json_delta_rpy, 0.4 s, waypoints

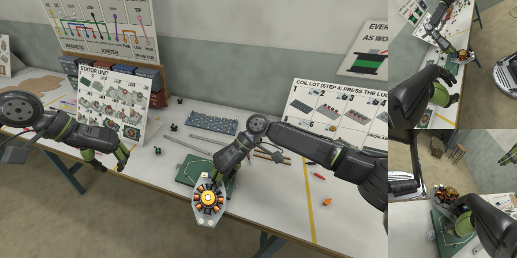R 452 -64 855, 1 1 -100, -53 85 1, 31, tips 15 24 124, 24 70 125, 6 71 126, -10 40 68, -21 39 60. L 360 254 1005, -1 1 -100, -36 93 1, 24, tips 15 -27 124, 24 -66 125, 6 -66 126, -10 -41 66, -21 -39 60. Base. Head 6 41. Camera 106 10 1382, 75 7 -66, 10 -100 0

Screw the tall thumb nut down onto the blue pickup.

{"right": {"position": {"x": 0.8, "y": -0.1, "z": 0.3}, "rotation": {"roll": 0.0, "pitch": 0.0, "yaw": -0.9}, "grip": 0.23, "thumb": {"thumb_x": 0.1, "thumb_y": 6.8, "thumb_z": 0.0}, "index": {"index_x": 0.0, "index_y": -6.0, "index_z": 0.0}, "middle": {"middle_x": 0.0, "middle_y": -0.9, "middle_z": -1.0}, "ring": {"ring_x": 0.0, "ring_y": 0.0, "ring_z": -2.1}, "little": {"little_x": 0.0, "little_y": -0.3, "little_z": 0.3}}, "left": {"position": {"x": 0.0, "y": -0.2, "z": 0.1}, "thumb": {"thumb_x": -0.2, "thumb_y": 0.6, "thumb_z": 0.0}, "ring": {"ring_x": 0.0, "ring_y": -0.1, "ring_z": -0.9}, "little": {"little_x": 0.3, "little_y": 0.1, "little_z": 0.0}}, "base": {"forward": 0.1, "left": -0.1, "turn_left": 0.0}, "head": {"pan": 0.1, "tilt": 0.0}}
